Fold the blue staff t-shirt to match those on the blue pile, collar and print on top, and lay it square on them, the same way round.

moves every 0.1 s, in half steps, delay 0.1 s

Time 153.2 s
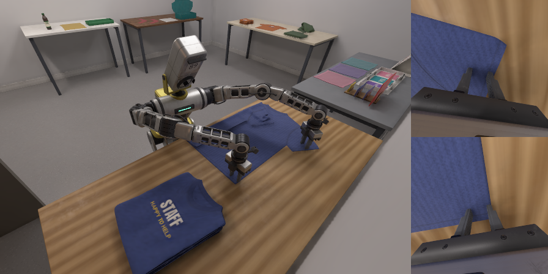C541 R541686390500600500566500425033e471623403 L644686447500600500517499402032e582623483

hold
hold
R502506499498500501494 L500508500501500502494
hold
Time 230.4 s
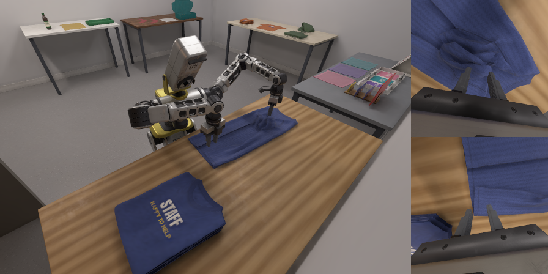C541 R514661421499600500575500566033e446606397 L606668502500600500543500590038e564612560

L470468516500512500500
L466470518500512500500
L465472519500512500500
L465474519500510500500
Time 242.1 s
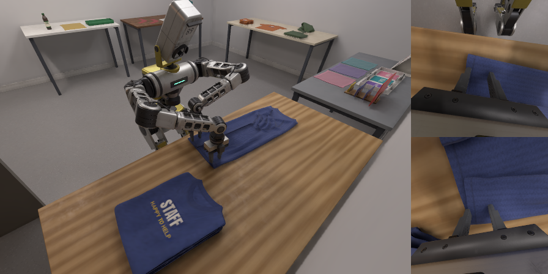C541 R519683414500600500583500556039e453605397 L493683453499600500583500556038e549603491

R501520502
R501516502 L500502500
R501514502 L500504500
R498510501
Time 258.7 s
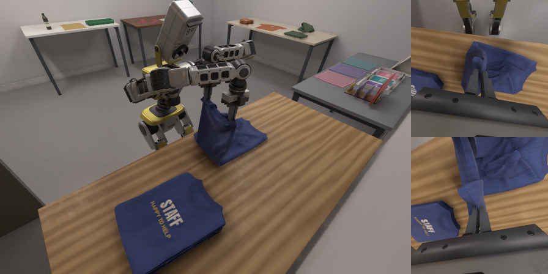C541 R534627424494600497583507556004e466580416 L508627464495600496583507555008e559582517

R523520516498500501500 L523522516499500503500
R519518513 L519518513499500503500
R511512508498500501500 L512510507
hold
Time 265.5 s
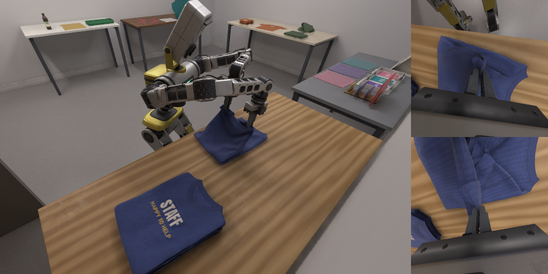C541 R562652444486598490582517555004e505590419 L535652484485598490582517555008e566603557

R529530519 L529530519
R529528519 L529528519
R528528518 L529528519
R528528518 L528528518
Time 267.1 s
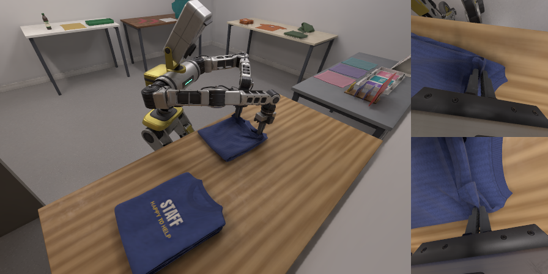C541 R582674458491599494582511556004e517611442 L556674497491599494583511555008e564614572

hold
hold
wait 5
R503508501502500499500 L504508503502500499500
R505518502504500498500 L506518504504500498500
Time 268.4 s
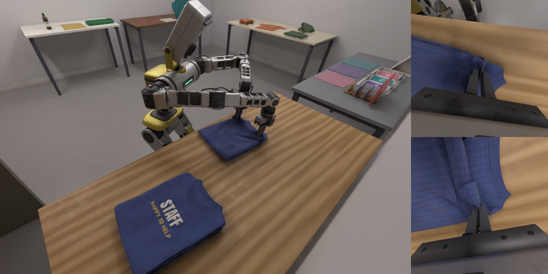C541 R583678458493600496583508556005e518613442 L557678498494600496583508555007e564616572

R504504503504500494500 L504504505504500494500
R504500503504500494513 L504500503504500494521
R503498501504500494500 L503498501504500494500
R503496501504500494509 L503496501504500494509
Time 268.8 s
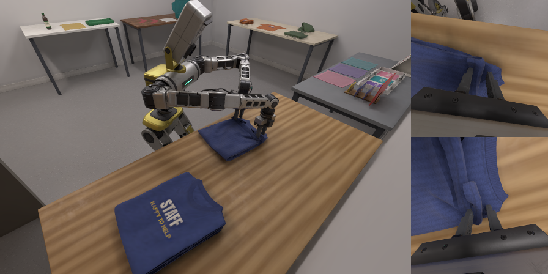C541 R584679459498600499583502556031e517613439 L558679499497600499583503556031e564615571

R503488501505500496500 L503488501504500494500
R503478501503500496509e497480493 L503478501503500496509e501480493
R501472502e496476497 L503472501501500497500
R501472502501500497500 L501472502501500497500
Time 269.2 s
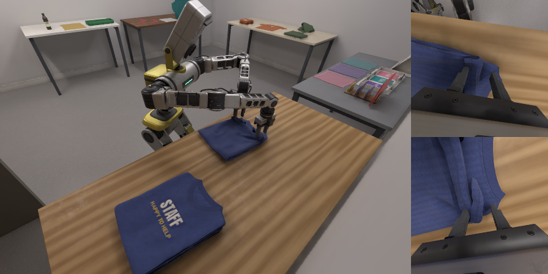C541 R585676459501600502583498556049e516610436 L558676499501600502583498556049e565613569

R500476500 L498474501
R499478498502500499500 L496478497502500499500
R494480496502500499500 L496480495
R491480495 L493480494502500499500
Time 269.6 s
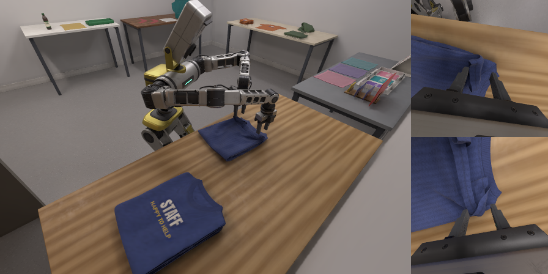C541 R585671459503600502583497556049e516606435 L558671499503600502583497556049e565610569

R490480494 L490482494
R490482494 L490484494
R489484492502500499500 L489484492499500498500
R488486493 L488484493
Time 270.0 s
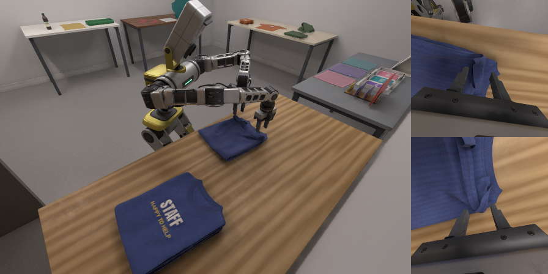C541 R583667458503600503583496556049e514603431 L556667497503600503583496556049e565608567

R488488493 L488488493
R490490494499500498500 L490490494502500499500
R493494494 L494494496
hold
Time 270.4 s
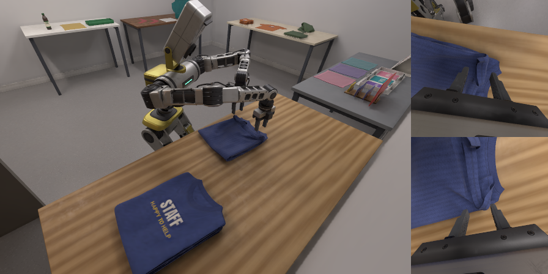C541 R580664456504600503583495556049e512600427 L554664496504600503583495556049e565607565

hold
hold
R483500497 L502500495500510500504
R465500492 L502500490501518502507
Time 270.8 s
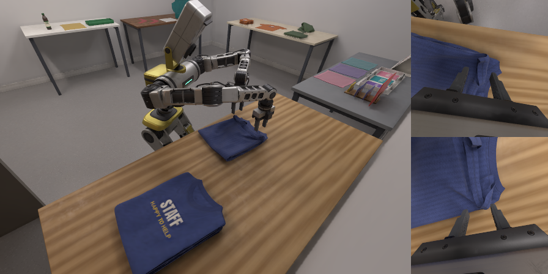C541 R580664456504600503583495556049e512599426 L554664496504600503583494555049e565606565

R454498486501500502500 L502500486499524503500
R450500488499500503500 L502500486498526501505
R450500488 L504500485500526500500
R448500489 L504500485501528502504
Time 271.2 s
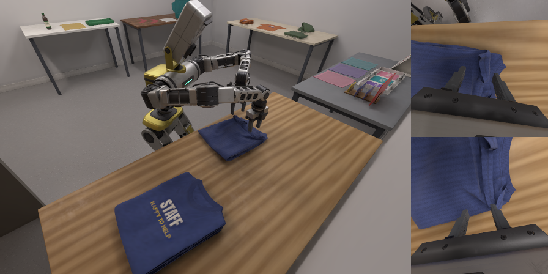C541 R570664454503600503583496556049e507596418 L554664493504600502592495539061e565607563

R448500487 L504500485501530502500
R448502487499500503500e470478470 L502500486500532500505
R448502487 L501500484498532501500
R448502489499500503500 L503500483499532503506
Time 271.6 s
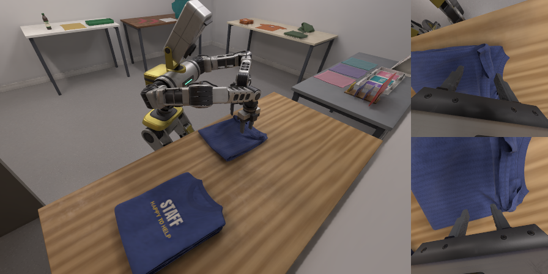C541 R559664451503600502583496556049e501591410 L555664490504600502598496518070e566608560

R450502488 L503502483501534502500e500494482
R452502487499500503500 L502502481500536500505e500494482
R453502489 L502500481498534501500
R455502490499500503500 L501500484499534503505
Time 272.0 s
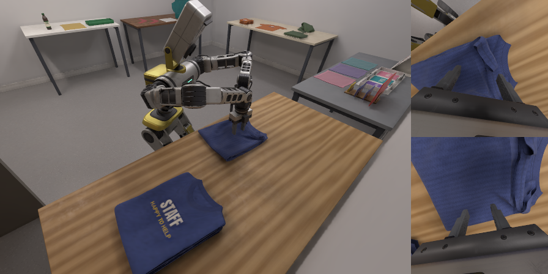C541 R548664448502600502583498556049e494588405 L555664486503600501600497492081e566607557

R458504491 L501502484501536502500
R460504490499502503500 L501502484500536500505
R463504491 L501502484500534500500
R467504491 L501500484499534503505
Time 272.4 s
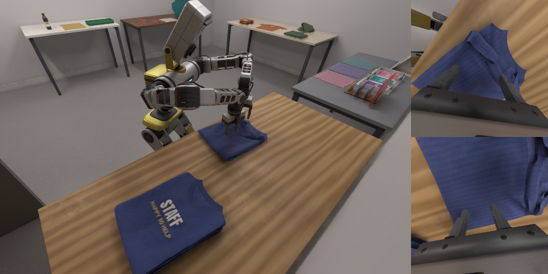C541 R539665446500600501583499555049e489587400 L556664482502600500594498467091e567608554

R471506494498500501500 L501502484499534503500
R473508495 L501502484500534500505
R476514496499500503500 L501502484500532500500
R478522495e493500494 L499502485500532500504
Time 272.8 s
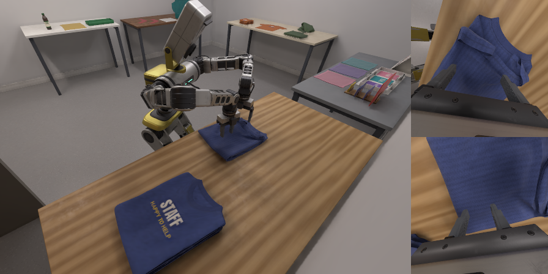C541 R533667445500600500583500555049e485587397 L556665479501600500583499444101e567609551

R480532496 L500502487501530502500
R482538495 L501506488501528502503
R485542496 L499524489498528501500
R486542498 L499544489498526501500e501518493
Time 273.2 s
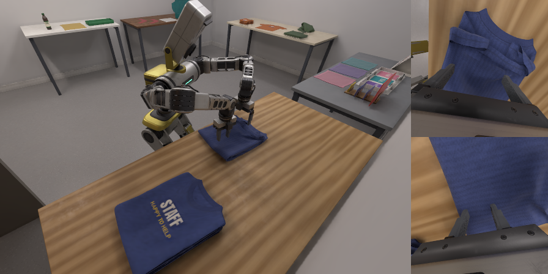C541 R529674444499600500583501555049e485588396 L556666476500600500569501428108e567610548

R488542499 L499562489500524500500e500522487
R493536499 L499566489500520500500
R496522500 L499544494500512500500
hold
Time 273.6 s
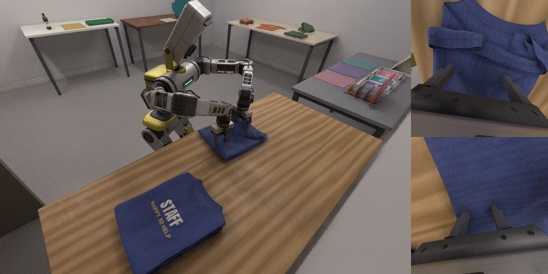C541 R527682443499600500583501555049e486592395 L556678474499600500556501417108e567615545

L500500500
hold
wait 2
R500502500
R500508500
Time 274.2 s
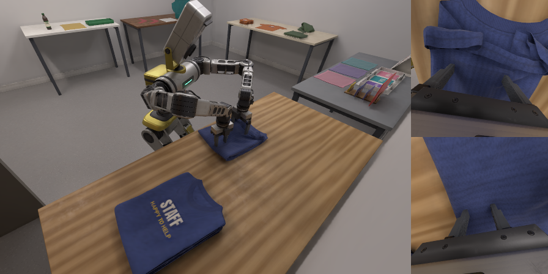C541 R527682444499600500583501555049e486593395 L556679474499600500556500417108e567616545

R500514500
R500512500
R500504500
hold
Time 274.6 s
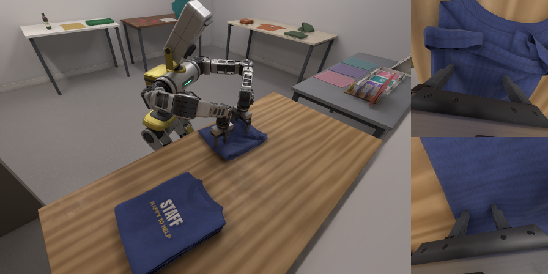C541 R527684444499600500583500555049e487594395 L556679474499600500556500417108e567616545

hold
R500502500
R500504500
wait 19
L506504504
L512508507499500498500
L516510510
L516508510
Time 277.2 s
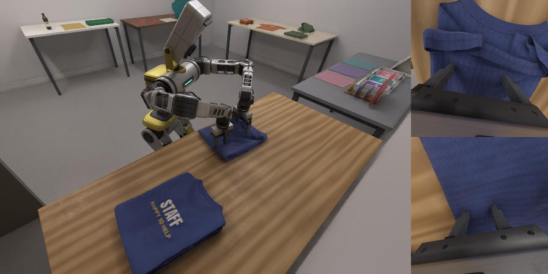C541 R527684444500600500583500555049e487594395 L557680475500600500556500417108e567617546

L519504511
L519502513
L519502513
L519502513
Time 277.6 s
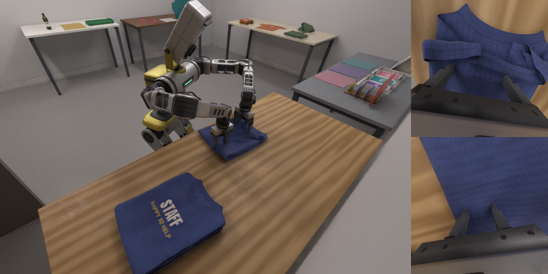C541 R527684444500600500583500555049e487594395 L561681477500600500556500417108e567617549

L522502514
L523500516
L525500515
L525500515
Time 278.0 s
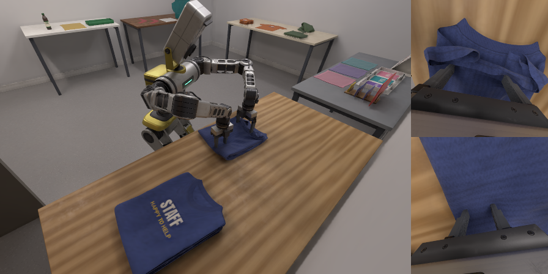C541 R527684444500600500583500555049e487594395 L565681480500600500556500417108e567618552

L528502518
L529502519
L529500519
L532500520
